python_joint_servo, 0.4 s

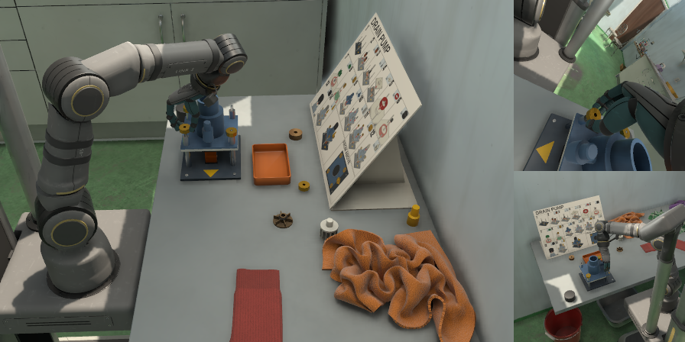R joints -21 10 16 94 28 98 -124, 268 248 122, -1 0 -100, -94 34 1, 19, tips 12 23 104, 18 54 105, 3 53 105. Torso joints 374. Base. Camera 410 -754 809, 1 77 -63, 100 -3 -1
arm.servo_j([-0.370, 0.166, 0.278, 1.641, 0.494, 1.711, -2.166])
arm.gripper.move(0.019)
arm.move_thumb(0.012, 0.023, 0.104)
arm.move_index(0.018, 0.054, 0.105)
arm.move_middle(0.003, 0.053, 0.105)
torso.move(0.374)
base.move(0.000, 0.000, 0.000)

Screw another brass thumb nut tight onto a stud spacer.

arm.servo_j([-0.356, 0.135, 0.264, 1.714, 0.530, 1.631, -2.117])
arm.gripper.move(0.004)
arm.move_thumb(0.013, 0.033, 0.102)
arm.move_index(0.017, 0.047, 0.103)
arm.move_middle(0.004, 0.049, 0.104)
